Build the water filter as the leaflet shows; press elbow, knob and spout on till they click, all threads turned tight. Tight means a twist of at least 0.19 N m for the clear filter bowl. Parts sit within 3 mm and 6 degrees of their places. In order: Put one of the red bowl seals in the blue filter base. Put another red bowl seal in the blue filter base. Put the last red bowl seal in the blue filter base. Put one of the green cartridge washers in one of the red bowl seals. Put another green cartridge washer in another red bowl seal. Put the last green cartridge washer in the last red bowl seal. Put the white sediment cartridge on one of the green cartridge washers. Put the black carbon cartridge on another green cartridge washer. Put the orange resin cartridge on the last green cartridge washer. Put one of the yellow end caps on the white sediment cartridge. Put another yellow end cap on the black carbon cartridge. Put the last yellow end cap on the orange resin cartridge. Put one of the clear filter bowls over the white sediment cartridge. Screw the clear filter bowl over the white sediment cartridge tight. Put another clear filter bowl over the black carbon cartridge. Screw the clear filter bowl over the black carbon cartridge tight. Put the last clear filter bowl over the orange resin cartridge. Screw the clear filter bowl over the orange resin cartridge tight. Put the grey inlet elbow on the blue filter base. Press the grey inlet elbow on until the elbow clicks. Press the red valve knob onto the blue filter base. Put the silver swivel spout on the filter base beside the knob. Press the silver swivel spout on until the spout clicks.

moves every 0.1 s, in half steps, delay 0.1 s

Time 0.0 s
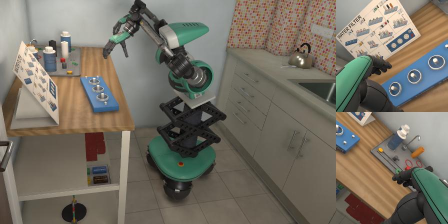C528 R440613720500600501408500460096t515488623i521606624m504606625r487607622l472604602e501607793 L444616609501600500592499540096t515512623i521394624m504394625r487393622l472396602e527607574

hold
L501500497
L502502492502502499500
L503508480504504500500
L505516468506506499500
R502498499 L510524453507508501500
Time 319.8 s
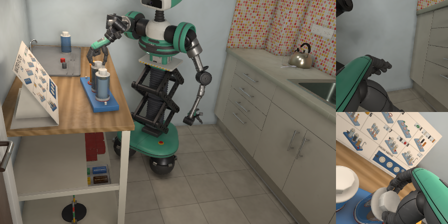C528 R420626603500600499404500472040t512518624i524572625m506574626r490541557l478541551e426590693 L594756730566555552526548416096t515512623i521394624m504394625r487393622l472396602e582667703

R501500502502420499500t501495500i500505500m500505500r500500502l500500502e403500543
R500500504500400500500t501496500i500505500
R498500505500394500500r500499506l500499505
R500498504502392499500r500499504l500499503
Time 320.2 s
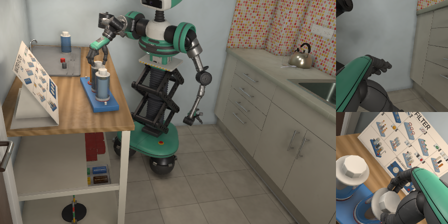C528 R420626603500600500427500432048t514515624i524577625m506578626r490541558l478541553e411591700 L594756730566555552526548416096t515512623i521394624m504394625r487393622l472396602e582667703

R501498502502392499500t501500500e449524536
R499500503500392500500r500500502l501500502
R497500502499392498500t501504500i500497500m500497500r500500504l501499504
R497500502499392498500t500509500i500492500m500491500
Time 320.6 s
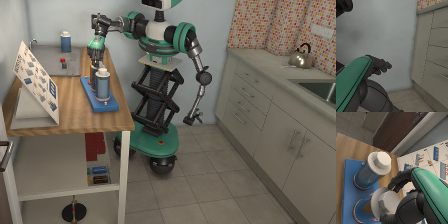C528 R421626604499600501492501400050t515514624i524579625m506579626r490540562l478540556e400596707 L594756730566555552526548416096t515512623i521394624m504394625r487393622l472396602e583667703

R498502501499398498500t500512500i500488500m500487500
R500502500499432498500t500503500i500499500m500498499
Rt500507498i500498499m500497498r500500498l500501498
Rt501515496i499496498m500495497r500500497l501500497
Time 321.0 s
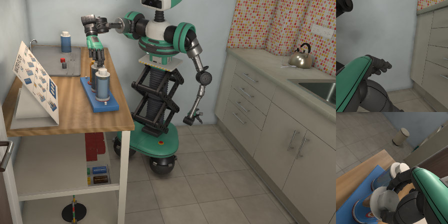C528 R420625604501600500554499416038t515519625i524572626m506572626r490540566l479539560e405599703 L594756730566555552526548416096t515512623i521394624m504394625r487393622l472396602e583667703

Rt501519496i499493499m500493498l501500497
Rt500517497i499493499r500500497l501501497
Rt500517497i499491499m500491498r500500497l501501497
Rt500517496
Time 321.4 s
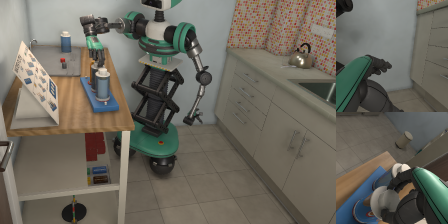C528 R420626604501600500556499417036t516522624i524573625m506573625r490540563l479539557e405599703 L594756730566555552526548416096t515512623i521394624m504394625r487393622l472396602e583667703

R500500500500522500500r500500497l500500498
R500500500500560500500e464492530
R502498499500592500500t501518496r500501497l500500498
R502498499500604500500
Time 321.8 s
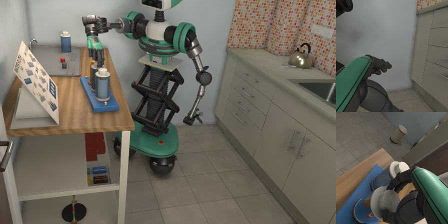C528 R420626604500600500540500408036t514521624i524572625m507573625r490540559l479540554e402599705 L594756730566555552526548416096t515512623i521394624m504394625r487393622l472396602e583667703

R502498499499606498500
R502498499499606498500t503518496r500501499l500501499
R502498499500584500500t501509498i499496499m500495498
R502498499500546500500t501500500i500499500m500499500r500500501l500500501
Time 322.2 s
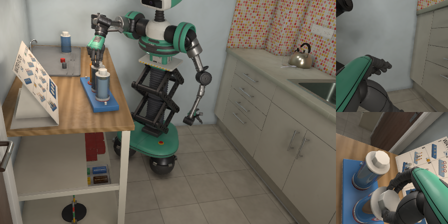C528 R420626604500600500479500402036t514521624i524572625m507573625r490541557l479540552e401594707 L594756730566555552526548416096t515512623i521394624m504394625r487393622l472396602e582667703

R502500499500514500500t500499500i500501500m500501500r500499501l500499501
R501500502500500500500t500499500i500502500m500502500
R501500502500476500500t501499500i500503500m500502500e487500510
R501500502500438500500t501498500i500503500m500503500
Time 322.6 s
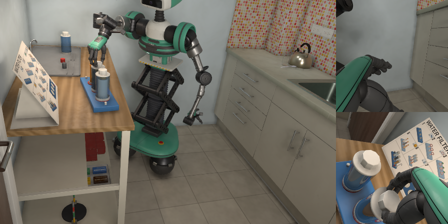C528 R420626604500600500451500413039t513519624i524573625m507574626r490541558l478540553e404593705 L594756730566555552526548416096t515512623i521394624m504394625r487393622l472396602e582667703

R498500501502408499500t501495500i500505500m500505500r500500502l501500502
R497500502500398500500m500504500r500500504
R496500500500396500500t501505500i500495500m500492500r500500508l501499507
R498500501500396500500t501510500i500488500m500487500
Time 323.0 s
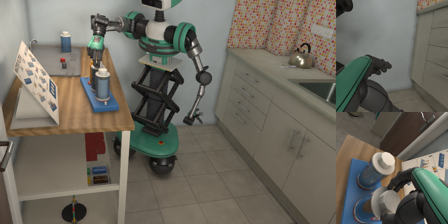C528 R420626604500600501503501400048t514515624i524578625m507579626r490540560l479540554e400597708 L594756730566555552526548416096t515512623i521394624m504394625r487393622l472396602e583667703

R500502500500416500500t501508500i500492500m500491500l500500504
R501502502500456500500i499500499m500500498r499500500
R501502502500486500500t501513497i499498498m500498497r500500497l500500498
Rt501520495i499494498m499494497l501500497
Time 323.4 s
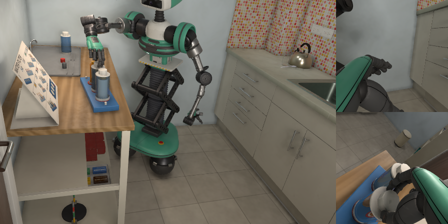C528 R420626604500600500555500416038t515519625i524572626m507572626r490540566l479539560e405599703 L594756730566555552526548416096t515512623i521394624m504394625r487393622l472396602e582667703

Rt501517496r500500497
Rt501517496i499491499m500491498r500500497l501500497
Rr500500497
R500500500500504500500r500500497l500500498
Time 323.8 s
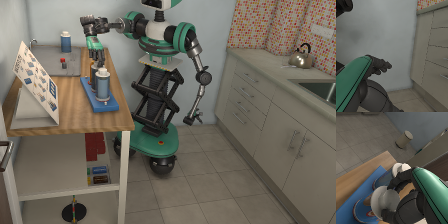C528 R420626604500600500555500417036t515522624i524573625m506573625r490540562l479539557e405599703 L594756730566555552526548416096t515512623i521394624m504394625r487393622l472396602e582667703

R500500500500516500500t501518496r500500497l500500498
R500500500500532500500e478498517
R501498502498540501500r500501497l500501498
R501498502498542501500
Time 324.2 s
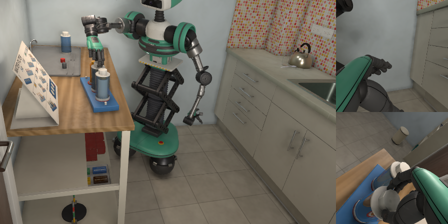C528 R420626604500600500546500411036t514522624i524572625m506573625r491540559l479539554e403599704 L594756730566555552526548416096t515512623i521394624m504394625r487393622l472396602e582667703

R500498500500542500500
R500498500500542500500r499501499l500501499e490486510
R501498502499542498500
R501498502499542498500
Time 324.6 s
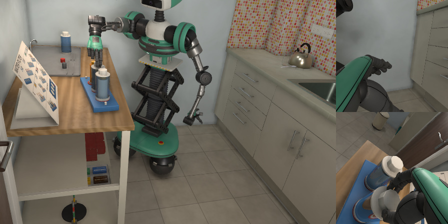C528 R420626605500600500519500402036t514522624i524573625m506573625r490541557l479540552e400598707 L594756730566555552526548416096t515512623i521394624m504394625r487393622l472396602e582667703

R501498502500542500500r500502499l500501499
R501498502500542500500
R501498502500542500500
R501498502500540500500e510480494
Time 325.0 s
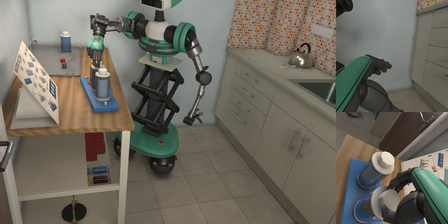C528 R420626605500600500490500401036t514522624i524573625m506574625r490543556l478542551e399596708 L594756730566555552526548416096t515512623i521394624m504394625r487393622l472396602e582667703

R503498501500540500500
R503496501500542500500
R501498502500542500500
R502498503500542500500
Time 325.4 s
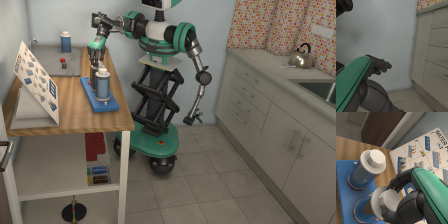C528 R420626605500600500466500406036t514522624i524573625m506574625r490543556l478542551e402593707 L594756730566555552526548416096t515512623i521394624m504394625r487393622l472396602e582667703

R502496503500542500500
R504498503500542500500
R504498503500542500500
R504498503502542499500
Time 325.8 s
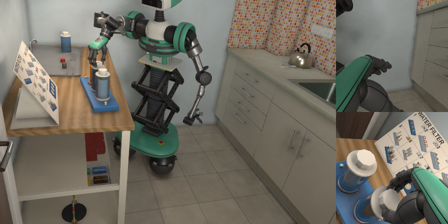C528 R420626605500600499440500420036t514523624i524573625m507574625r490543556l478542551e406591703 L594756730566555552526548416096t515512623i521394624m504394625r487393622l472396602e582667703

R502498503502542499500t503516496i499490498m499489497
R502498503500542500500e539488480
R504498503500540500500
R505498504502540499500
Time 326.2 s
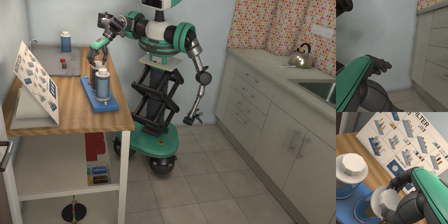C528 R420626604500600499417500444036t515523624i524574625m506574625r490543556l478542551e414590699 L594756730566555552526548416096t515512623i521394624m504394625r487393622l472396602e582667703

R505498504502542499500
R505498504500540500500
R505498504500526500500
hold
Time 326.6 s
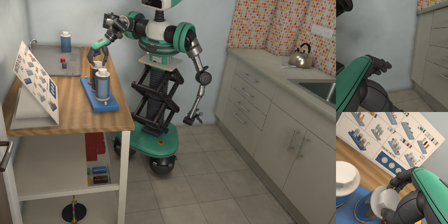C528 R420626604500600500406500466036t516523624i524574625m506574625r490543556l478542551e423589695 L594756730566555552526548416096t515512623i521394624m504394625r487393622l472396602e582667703

hold
hold
R501498502500500500500t500516496m500490497
hold
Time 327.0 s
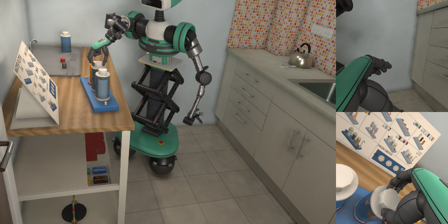C528 R420626604500600499403500474036t516523624i524574625m506574625r490543556l478542551e425589694 L594756730566555552526548416096t515512623i521394624m504394625r487393622l472396602e582667703

hold
hold
R501498502500500500500
hold
hold
hold
Rt499516496
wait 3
R502498503t499513497i499491498m500492498
R503496505502496499500t500505499i499497499m500497499
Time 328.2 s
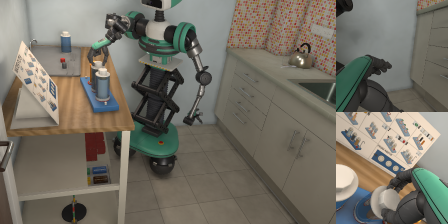C528 R420626604499600499403499474036t515523624i524574625m506574625r490543556l478542551e425590694 L594756730566555552526548416096t515512623i521394624m504394625r487393622l472396602e582667703

Rt500499500i500501500m500501500
R504496503502490499500i500501500m500501500
R502496503500460500500t499498500i500501500m500501500
R502498503500424500500t499497500i500501500m500501500
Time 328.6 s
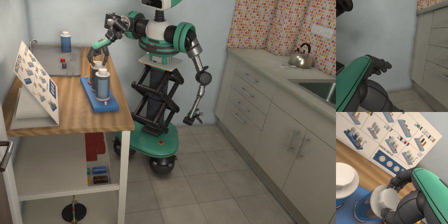C528 R421626605500600500405500469040t516522624i525577626m506577626r490543556l478542551e424589694 L594756730566555552526548416096t515512623i521394624m504394625r487393622l472396602e582667703

R499498503500404500500t500493500i500503500m500504500r500500501l500500501
R499498503502400499500t500494500i499503500m500504499r500498504l501498503e413512554
R498500501500400500500r500499503l500499503
R498500501500400500500i499500500m500499500r500498506l501498505
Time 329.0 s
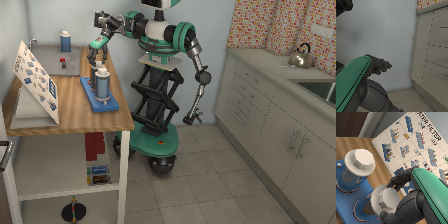C528 R421626605500600500443500418049t515516624i524580626m506581625r490542558l478541553e407591703 L594756730566555552526548416096t515512623i521394624m504394625r487393622l472396602e582667703

R496500500500402500500t500499500i500499500r500500504l500499503
R496500500501402497500t500503500i500497500r500499506l501499505
R496502500501402497500t500509500i500492500m500493500
R497502499500408500500t500512501i500488500m500488500e514518485
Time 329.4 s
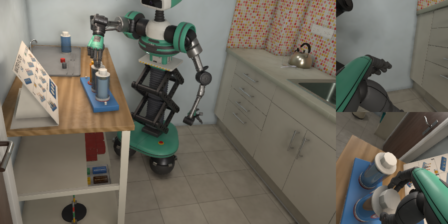C528 R421626605500600500499500400049t515515624i524579626m506580626r490541563l478539557e399597708 L594756730566555552526548416096t515512623i521394624m504394625r487393622l472396602e582667703

R499502498498438501500t500503500i500495500m500497500l500500501
R501500502t500500499i500499499m500500499l500500499
Rt501509498i499498499m500498498r500500497l500500498
Rt501516496i499494498m500494497l501500497
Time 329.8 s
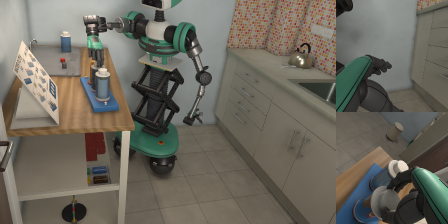C528 R420626605500600499543499409039t515521624i524575626m506576626r490540566l479539559e401599706 L594756730566555552526548416096t515512623i521394624m504394625r487393622l472396602e582667703

R501500502t501513497i499492499m500492498r500500497
Rt501515496i499488498m500489497r500500497l501501497
Rr500500497
R501498502500508500500r500500497l500500498
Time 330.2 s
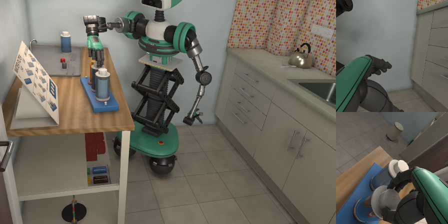C528 R420626605500600499542499409036t515524624i523575625m506575625r490540562l479539556e401599706 L594756730566555552526548416096t515512623i521394624m504394625r487393622l472396602e582667703

R501498502500522500500m500490498r500500497l500500498
R501498502500536500500
R501498502500540500500t503516497r500501497l500501498
R501498502500542500500
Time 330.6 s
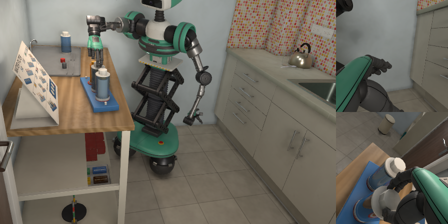C528 R420626605500600500527500404036t514523624i524574625m506575625r490540559l479540553e400599707 L594756730566555552526548416096t515512623i521394624m504394625r487393622l472396602e582667703

R501498502500542500500e496482505
R501498502500542500500t505516496i499491498r499501499l500501499
R501498502500542500500
R501498502499542498500
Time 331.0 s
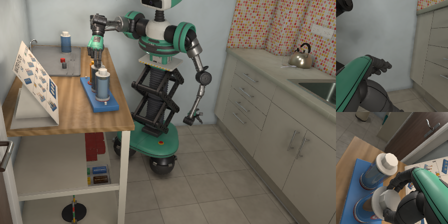C528 R421626605500600500500500400036t512524624i524573625m506575625r490541557l478541552e399596709 L594756730566555552526548416096t515512623i521394624m504394625r487393622l472396602e582667703

R501498502500542500500t508516496r500502499
R501496502500536500500
R501496502500528500500
R499498503500520500500t511516497m499488497
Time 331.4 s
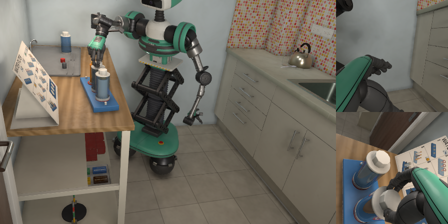C528 R421626605500600500475500403035t511524624i525573625m507576626r490543556l478542551e400594708 L594756730566555552526549416096t515512623i521394624m504394625r487393622l472396602e582667703

R497498502500516500500
R497498502500516500500
R499498503500498500500
hold
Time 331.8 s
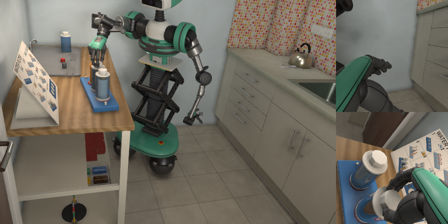C528 R421626605500600500467500406035t513524624i525572625m507576626r490543556l478542551e401594707 L594756730565555552526548416096t515512623i521394624m504394625r487393622l472396602e582667703

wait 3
Rt506511497i498493499m499491497
Rt502504499i499498499m500497499
Rt500499500i500501500m500501500
Rt500499500i500501500m500501500
Rt500498500i500501500m500501500
Rt500497500i500502500m500502500
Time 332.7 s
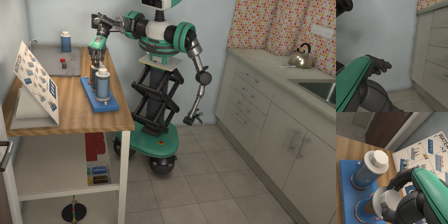C528 R421626605500600500470500404039t514523624i525575625m507579626r490543556l478542551e401594707 L594756730566555552526548416096t515512623i521394624m504394625r487393622l472396602e582667703

Rt500492500i500505500m500505500r500499501l500499501
Rt500492501i499507500m500505500r500499502l500498504
Ri499504500m500502499r500498506l500499503
Rt501497500i499501500m500498500r500499504l501499506
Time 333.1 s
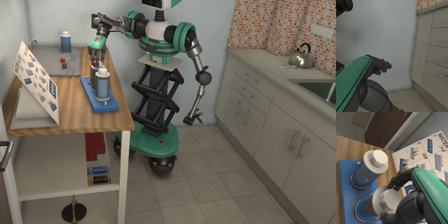C528 R421626605500600500470500405051t514516624i524581625m507584626r490542557l478540553e401594707 L594756730566555552526548416096t515512623i521394624m504394625r487393622l472396602e582667703

R500496500i500499500r500499507l501499504
R500476500r500499505l501499504
R496454500t500498500i500501500r500499503
R470436508i500501500r500500502
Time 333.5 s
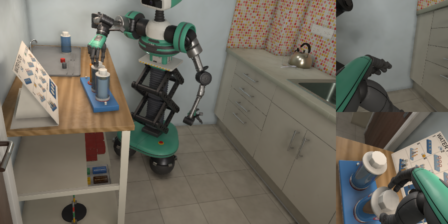C528 R421625605500600500470500405052t515514624i524581625m507581626r490541564l479539558e401593707 L594756730566555552526548416096t515512623i521394624m504394625r487393622l472396602e582667703

R437434515r500500501l500500501
R403454520500498500500
R387482523e466496533
R380500527500496500500e462504535
